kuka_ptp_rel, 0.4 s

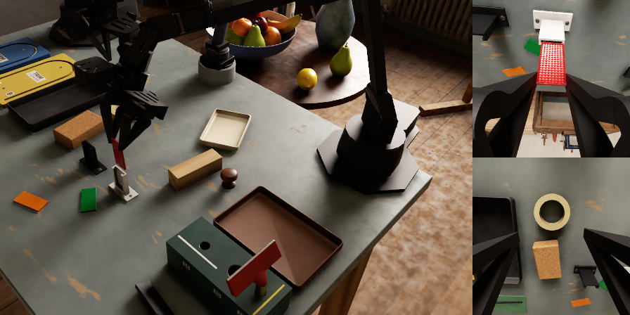R joints 61 25 71 2 86 62, 283 -52 142, -5 0 -100, 2 100 0, 66. L joints 47 19 88 -24 53 52, 458 135 126, 48 -5 -87, 11 99 0, 27. Camera 847 665 641, -62 -43 -65, -60 80 5

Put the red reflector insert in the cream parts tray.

L: PTP_REL {A1 2.08, A2 -4.72, A3 1.67, A4 8.52, A5 9.88, A6 -0.01}
L: GRIP(26.0)
